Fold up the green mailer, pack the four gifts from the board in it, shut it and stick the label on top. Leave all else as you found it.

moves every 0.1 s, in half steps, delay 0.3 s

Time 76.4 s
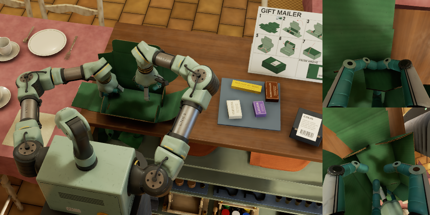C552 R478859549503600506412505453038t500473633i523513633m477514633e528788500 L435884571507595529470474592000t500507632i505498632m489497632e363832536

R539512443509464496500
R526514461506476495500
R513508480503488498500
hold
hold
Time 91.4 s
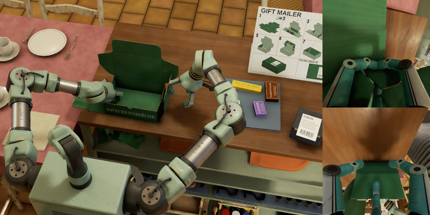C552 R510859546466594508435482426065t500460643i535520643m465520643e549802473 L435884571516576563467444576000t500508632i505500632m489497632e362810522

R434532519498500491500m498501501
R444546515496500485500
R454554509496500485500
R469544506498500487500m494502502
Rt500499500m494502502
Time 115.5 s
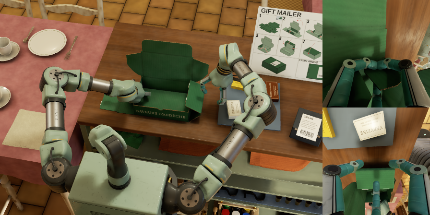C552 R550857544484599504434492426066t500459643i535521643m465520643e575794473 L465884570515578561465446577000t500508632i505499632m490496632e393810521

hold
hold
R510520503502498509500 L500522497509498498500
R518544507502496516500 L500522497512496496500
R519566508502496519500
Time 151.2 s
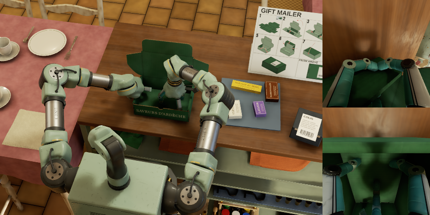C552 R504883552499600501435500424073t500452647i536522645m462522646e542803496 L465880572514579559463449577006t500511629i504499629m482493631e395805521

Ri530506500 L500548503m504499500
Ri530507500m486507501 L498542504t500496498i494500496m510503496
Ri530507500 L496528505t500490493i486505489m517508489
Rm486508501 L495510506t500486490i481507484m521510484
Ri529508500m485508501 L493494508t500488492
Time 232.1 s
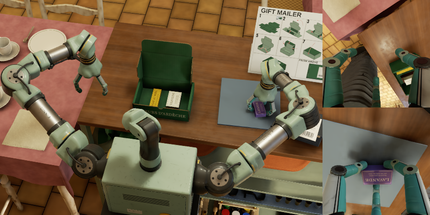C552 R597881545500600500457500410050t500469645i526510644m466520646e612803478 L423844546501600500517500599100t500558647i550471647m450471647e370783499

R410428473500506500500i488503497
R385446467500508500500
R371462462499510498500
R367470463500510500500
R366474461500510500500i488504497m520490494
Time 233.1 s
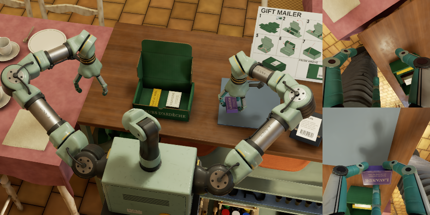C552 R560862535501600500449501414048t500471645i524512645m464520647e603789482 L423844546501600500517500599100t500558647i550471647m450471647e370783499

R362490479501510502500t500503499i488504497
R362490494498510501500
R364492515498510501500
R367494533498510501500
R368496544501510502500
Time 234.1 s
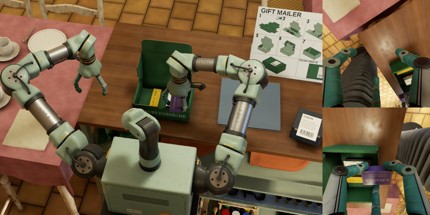C552 R506859536501600500438500422049t500471645i524512645m464520647e568786505 L423844547501600500517500599100t500558647i550471647m450471647e370783499

R452502576
R476500541
R496498511
hold
hold
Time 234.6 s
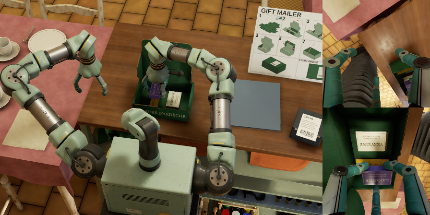C552 R487860556500600499436499423049t500471645i524512645m464520647e541792513 L423844547501600500517500599100t500558647i550471647m450471647e370783499

hold
hold
Rt499502499m522491493
R503498498
hold
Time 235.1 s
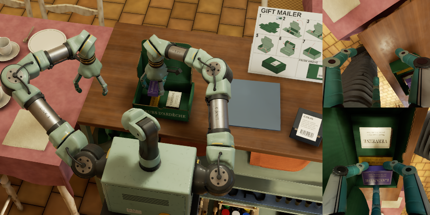C552 R486860557500600500436500423049t500471645i524512645m464520647e541792513 L423844546501600500517500599100t500558647i550471647m450471647e370783499

Rt499502500i488503497
Rt499502500
Rt499502500
Rt499502499
Rt499502499
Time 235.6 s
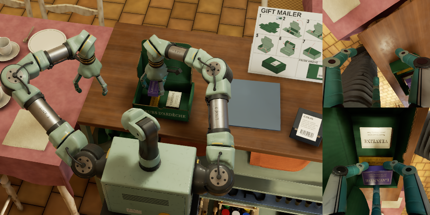C552 R487860557500600500436500423049t500472645i525512645m465521647e541792513 L423844546501600500517500599100t500558647i550471647m450471647e370783499

R503512498500502500500t499502499
R503540498500506500500t499502500
R503566498t499502500
R502578499t499502500
R502572499501502502500t499502499
R500558497t499502499
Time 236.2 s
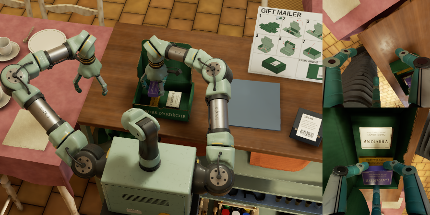C552 R487864557500600500435500424049t500472645i525512645m465521647e542795514 L423844546501600500517500599100t500558647i550471647m450471647e370783499

R502538496t499502499m522491493
Rt499501499
Rt499501499
Rt499501500
Rt499502500
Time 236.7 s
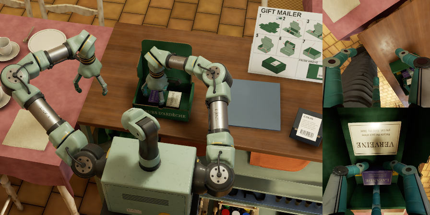C552 R487877557500600500434500425049t500472645i525512645m465521647e542802516 L423844547501600500517500599100t500558647i550471647m450471647e370783499

Rt499502500
Rt499501500i491502498m517493496
Ri497501500m506497499
Rt500499500i501500500m499500500
Rt500498500i502501500m498501500
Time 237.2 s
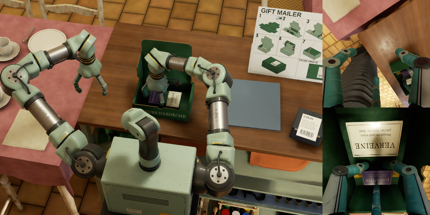C552 R487878557500600500434500425049t500472645i525512645m465521647e542802516 L423844546501600500517500599100t500558647i550471647m450471647e370783499

Rt500496500i503502500m498501500
Rt500495500i504503500m497502500
Rt500489501i510508501m494503500
Rt500490501m496502500
Ri507506501m500500499
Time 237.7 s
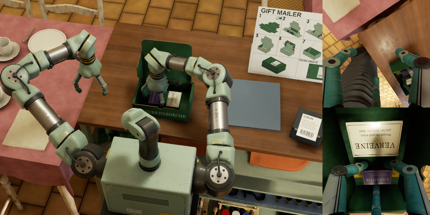C552 R487878557500600500434500425055t500468645i527513645m462523647e542802516 L423844546501600500517500599100t500558647i550471647m450471647e370783499

Rt500497500m503498499
R502494496t500498500m504497499
R502472496i501501500m503498500
R504442495
R509414486
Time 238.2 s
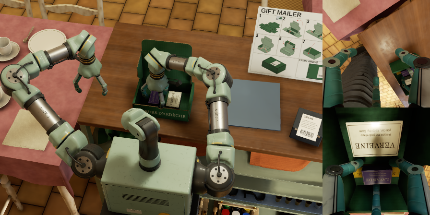C552 R487878557500600500434500425072t500457646i537521646m461523646e542802516 L423844546501600500517500599100t500558647i550471647m450471647e370783499

R520404467 L502496503
R539426433 L508488537506500501500
R557454407500496500500 L515480576512500499500
R574476402504484502500 L522472609516500498500
R579482415508472507500 L527468622518500497500
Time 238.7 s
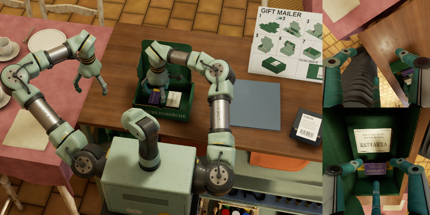C552 R489863553499600500434500425071t500457646i538521646m462522646e547792512 L423844548501600500517500599100t500558647i550471647m450471647e371783500

R576482438510462510500 L535464619519500498500
R571482454511456512500 L546458611519500498500
R564482465511454512500 L566448591519500498500
R564480469511452512500 L583438573518500497500
R563482470511454512500 L598436554516500498500
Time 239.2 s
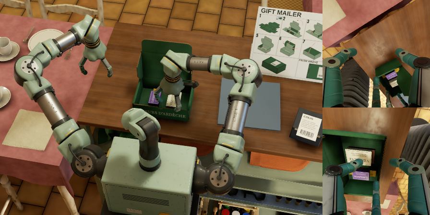C552 R504859537495600505449502414071t500457646i538521646m462522646e570787505 L429837572502599511517489598100t500558647i550471647m450471647e383780510

R566482471511454512500 L609436541516500498500
R564482472511454512500 L619448525512500499500
R564482472513454510500 L626462510509500498500
R562482473514454512500 L629478495
R562482476512454513500 L631490484
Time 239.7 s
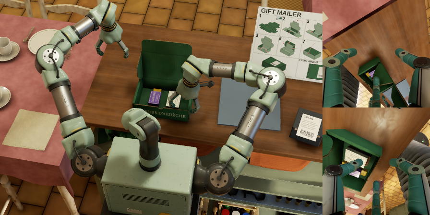C552 R516856532484598510479507402071t500457646i538521646m462522646e589788495 L449825584504598522516478596100t500558647i550471647m450471647e402775517

R562480483510454513500 L630494477
R561482491510452513500 L632496473
R558494504508452514500 L631498474
R552506513506456515500 L624500474
R537512512503468510500 L587500482
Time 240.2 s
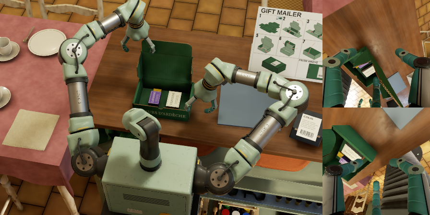C552 R528853528473595511508514401071t500457646i538521646m462522646e602792485 L473823583504597523516476596100t500558647i550471647m450471647e417773520

L546498488
hold
hold
hold
hold
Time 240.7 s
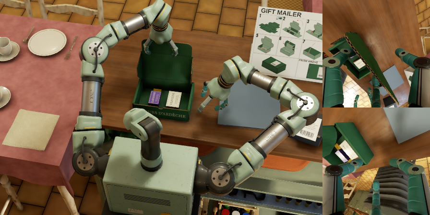C552 R537854530463593506530519407071t500457646i538521646m462522646e610798478 L493823579504597523516476596100t500558647i550471647m450471647e435773522

hold
R484506515t500504500i496498500m503498500 L508518497
R468514531t500511500i490494500m510494500 L512538496
R454522542t500511500i490494500m510494500 L514552495
R454526542t500511500i490495500m510494500e459508551 L508554494
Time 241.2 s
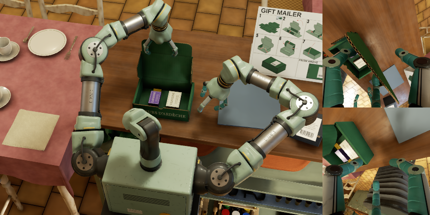C552 R536854530463593507530519407070t500457646i537521646m463521646e610798479 L493823579504597524516476596100t500558647i550471647m450471647e435773522

R458526534t500506499i492496498m508496498e464506542 L505548494
R464528522t500502500i498499500m502499500 L501544492e497518510
R471528514t500505499i493496498m506496498 L500528493
R477526510t500514495i483490493m516490493
R484524505t500502500i497498500m503499500
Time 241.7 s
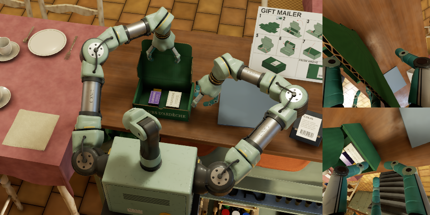C552 R528859538463593506531518407041t500471646i524514646m476514645e602799488 L495834579504597523516476596100t500558647i550471647m450471647e434778524

R488522501t500495502i506503503m495503503
R492520499i510506504
R494518499
R496516498
R497516500 L496500495
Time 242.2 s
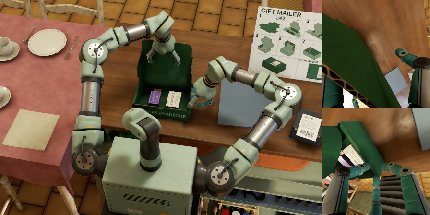C552 R524865540463593506531519407036t500473646i522512646m478513646e600802491 L495836578504597524516476596100t500558647i550471647m450471647e434778524

R499516498 L494502479504502499500
Rm499502501 L491504462507502500500
R499516498t500500501m499502501 L489506448513500498500
Rm499502502 L488508441518500497500
L487512440522500496500
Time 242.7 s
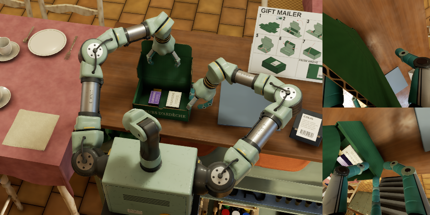C552 R524866540462592507531520407039t500472646i524514646m476513646e600803491 L495836576504597525517474595100t500558647i550471647m450471647e432777524

Rm498502502 L489516438524500495500
Rm498503502 L487526437522500496500
L487534440518500497500
L490534457516500498500
Rt500499501 L494532482516500498500
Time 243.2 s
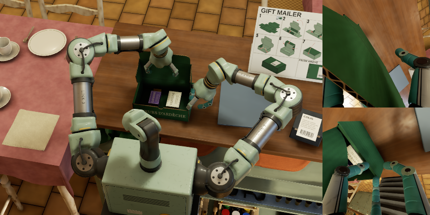C552 R524866540462592508531520407039t500472646i524514646m476513646e600803491 L493838564507592539516460590100t500558647i550471647m450471647e422773521

L500526513522500496500
Rm497504503 L504524535528500494500
L506524551531500494500
Rm497505503 L508524557531500494500
L507522560531500494500
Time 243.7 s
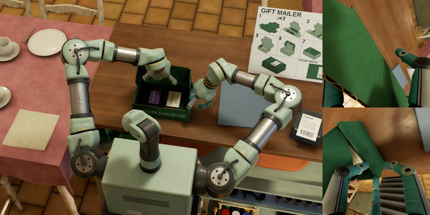C552 R524866539462592508530520407039t500472647i524514646m476513646e600803491 L492841560510584553514446583100t500558647i550471647m450471647e420773521

L507512555529500496500
L505478544515498496500
Rm497505502 L503438530500496497500
L501416514493488488500e492468479
L498416497493478478500
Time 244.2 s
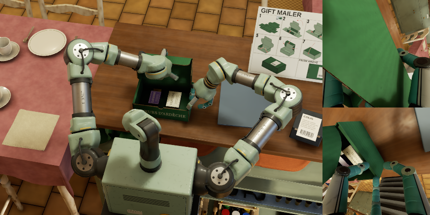C552 R524866540462592507531520407039t500473647i524514646m476513646e600803491 L494844572512572568512431571100t500558647i550471647m450471647e422776523

Rt500498501m497505503 L498424487494470469500
L495430484498468467500
Rt500497501 L495434484498468467500
L494438482499468466500
L494438482499466466500
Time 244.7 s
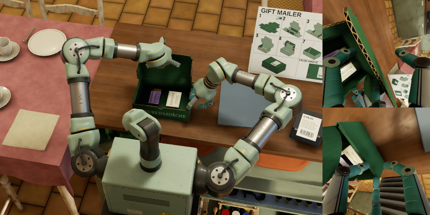C552 R524866540462592507531520407039t500473647i524514646m476514646e600803491 L494829573512573567495433574100t500558647i550471647m450471647e420771519

L495436484499466466500m499500500
Rm496506502 L497436490498466467500m499501500
L496436495498466467500
L497436502499466466500
Rm496507503 L496438511499466466500m499501500
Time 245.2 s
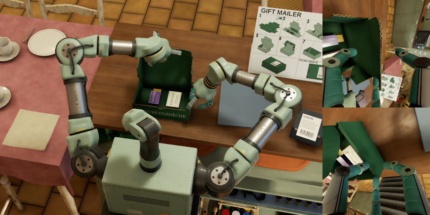C552 R524866540462592507530520407039t500472647i524514646m476513646e600803491 L493815569514570570459440569100t500558647i550471647m451470647e416767516

Rt500497501 L496438515499466466500
L497440520499468468500
Rt500496501 L501450534498472471500m500499500
L503464548499476476500
L503480543
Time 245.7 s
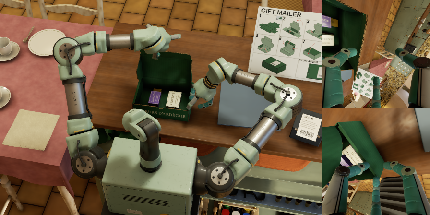C552 R524866540462592507530520407039t500473646i524514646m476513646e600803491 L493802571513568572431454556100t500558647i550471647m450472647e416764514

hold
Rm496508503
hold
hold
hold
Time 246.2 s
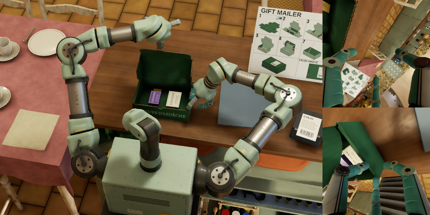C552 R524866540462592507530520407040t500472646i524514646m476513646e600803491 L494798578513567573421463548100t500558647i550471647m450471647e419765515

hold
L497500500
Rm496509504
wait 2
L496502498t500496500i497502500m503502500
L495504496t500488500i490506500m510506500
L495506494m510506500
L496508491i490506500m510506500
Rt500498501 L496508491t500493500i490506500m510506500e499498498
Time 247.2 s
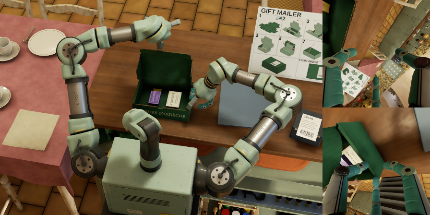C552 R524866540462592507530519407041t500471647i524514646m475513647e600803491 L494798578513567573421463548096t500555647i549472647m451472647e419765515

Rm496510503 L497508492t500498499i496502499m504502499
Rt500499501 L495506494t500487497i486508496m515508496
L495508494t500495500i497502500m502501500
Rt500499500 L495508494t500490498i488507497m512507497
L497508492t500502501i504498502m496498502
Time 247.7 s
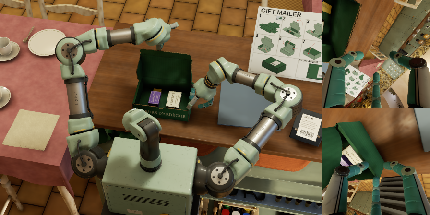C552 R524865540462592507530519407041t500471647i524514646m476514647e600803491 L493800576513567573421462548067t500543647i536479647m465480647e418765515

L497508492i504498501
L497508492
L497508492
L497508492500498500500
Rm496510502 L497508492
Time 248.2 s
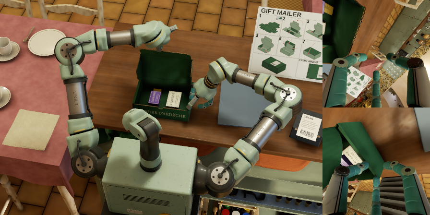C552 R524866540462592507530519407041t500471647i524514646m475514647e600803491 L493802575513567573421463548055t500537646i530482646m470483646e417765515

L497508492
Rt500500501 L497514490
Rm497509503 L495522486
L494528479
Rt500499500 L492532473
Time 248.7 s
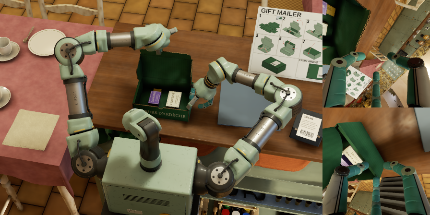C552 R524866540462592507530519407041t500472646i524514646m475514646e600803491 L493804574512567573420462548060t500538646i532481646m468481647e417765515

L493534470i502499501
L494538475
L494542482i504498501
L496546488
L495550494493500500500i505497501
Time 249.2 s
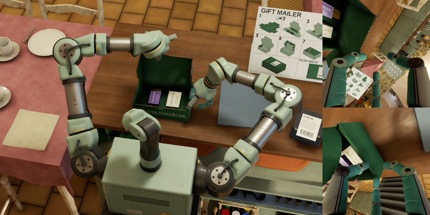C552 R524866540462592507530520407041t500472647i524514646m475514646e600803491 L492810569512567573420463548058t500538646i530483646m467481647e415767515

L497550500484500502500
L498546504472500503500i505496502
L499536506462500506500i505497502
L500530503456500508500
L498528501452500509500
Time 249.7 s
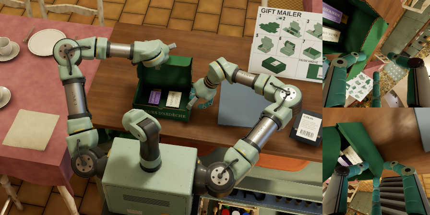C552 R524866540462592507530519407041t500472647i524514646m475514646e600803491 L491819567512571570421465549059t500538646i532481646m467481647e415771518

L499532498450500507500i504497501
Rm498509503 L498536494450500507500
Rt500501500 L497538490450500507500
L496540485456500508500
L494538472478500504500i503498501
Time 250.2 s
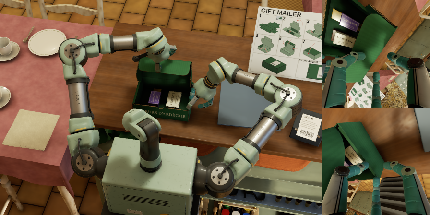C552 R524866540462592507530519407041t500472647i524514646m475514646e600803491 L491825566508588547422476558060t500538646i532481647m467481647e418773521

L490538460504500499500
L489538448526500495500
L489540446540500493500i500499500
L489544446544502492500e467500492
R499512496 L491546449544502492500i499501500
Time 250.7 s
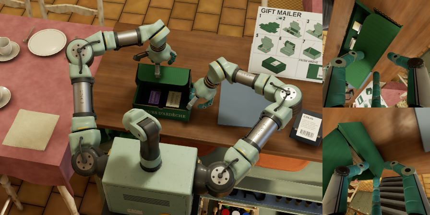C552 R524866540462592507530519407040t500472647i524514646m475514646e600803491 L490833561504597525423487562062t500538646i536480647m467481647e422777524

R515494494 L491552454540502493500
R534472495499502496500 L493556458534500492500i499502501
R542456503496512491500 L494562465524500495500i498502501
R540444517492524486500m500497499 L494566469i498502500
R533448528488534484500m502493498 L495568476500500500500
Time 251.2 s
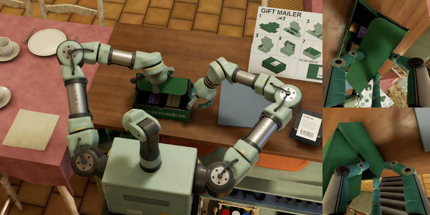C552 R525865540462592506530519407040t500472647i524514646m476515647e601803491 L489841552508586551422474557062t500538646i535479647m467481647e415777522

R526454535485538484500m502493498 L496564481491500502500t500499501
R523458538484538482500 L494554479480500503500i496502500m501499500
R522462536487536482500 L494542475471500504500t500499500i496502499m503499499
R515472524490526487500m500499499 L495534474468500504500t500496499i492504498m507502499
L495534474469500506500t500493498i491505498m510504498e496526511
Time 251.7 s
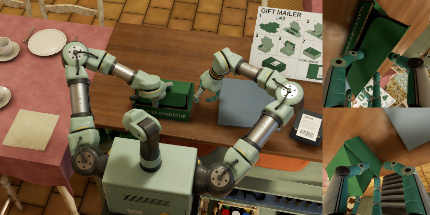C552 R533856544472596506513510401040t500472647i524514646m475516647e598794490 L488855546510582557422471555064t500538647i537479647m466482647e418784526

R503492500 L496538478474500505500t500496499i495503499m507503499e498528511
R500496497 L497538482476500505500t500499500i499501500m503500500
L499528488t500505501i506497501m495495501
L496510495491500502500m494494501
L496496498m494494501
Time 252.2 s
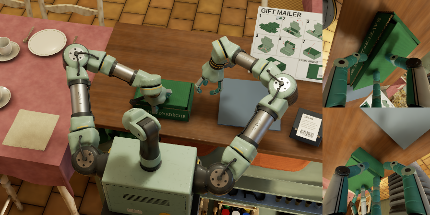C552 R536852548479598504500504400040t500472647i524514646m476514646e594791492 L487864541507592539422480560048t500533646i527484646m471485646e417789529

Lm495495501
L499494498500502500500m498497501
Lm501501500
hold
hold
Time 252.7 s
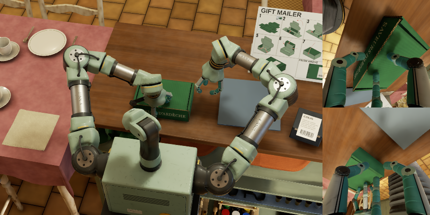C552 R536852548479598504500504400040t500472647i524514646m476514646e594790492 L486866540506594534423483561061t500537647i533481646m465479647e416790529

L496480498500502500500m501501500
R496498498 L493452500501506502500m501501500
L480434507504516505500
L462438513504526509500
R498498497 L446450521505536514500
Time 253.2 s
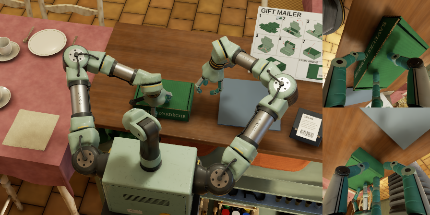C552 R536852548479598504500504400040t500472647i524514646m476514646e594791492 L486864540506594534424483562060t500537647i533481646m467481647e415789528

L439460526506540515500
L438462527506542515500
L439462526506542515500
L452468519505534514500
L471478512504522509500
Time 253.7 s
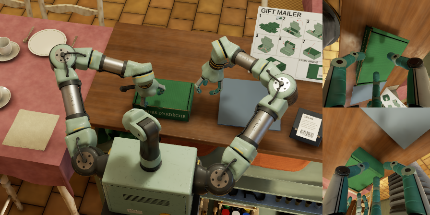C552 R536852548479598504500504400040t500472647i524514646m476514646e594791492 L476853544506593536442474577060t500537647i533481646m467481647e404782522

hold
L497496500
hold
hold
hold
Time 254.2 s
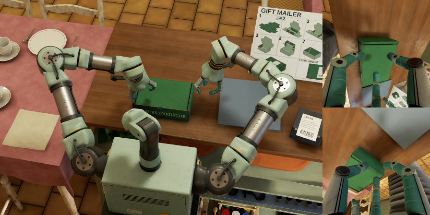C552 R536852548479598504500504400040t500472647i524514646m476514646e594791492 L470849547507593537457469585060t500537647i533481646m467481647e398781518

hold
R498498497 L500496497
R498498497 L502496496
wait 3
R539496476508506494500
R582494456517512490500
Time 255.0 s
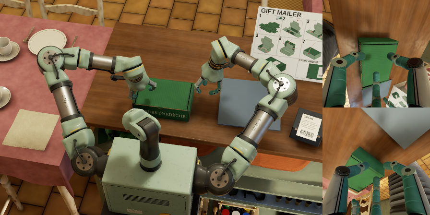C552 R536852548479598504500504400040t500472647i524514646m476514646e594791492 L470849547506593537457469585060t500537647i533481646m467481647e398780518

R617492439525518486500
R627492432528518487500
R628494431529520486500
R627496432529520486500
R625498433528520487500
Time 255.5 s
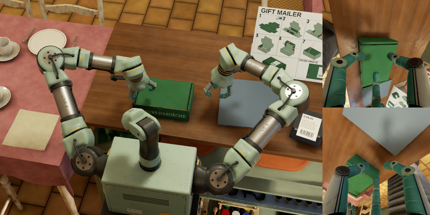C552 R551851541486598516492515401040t500472647i524514646m476514646e606790478 L470849547506593537457469585060t500537647i533481646m467481647e398780518

R623500430526518485500
R619504425526518485500
R614508419526518485500
R609514413525518486500
R606520408523518488500
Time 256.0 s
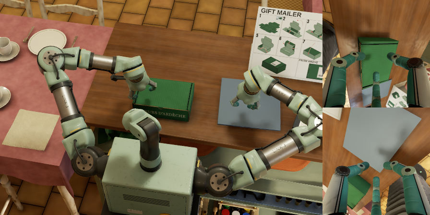C552 R578852528499593537482536409040t500472647i524514646m476514646e623797451 L470849547506593537457469585060t500537647i533481646m467481647e398781519

R601524404523518488500
R599526403523518488500
R599526403523516488500e484644356
R599526403523516488500e466652358
R598526404523516488500e446650363
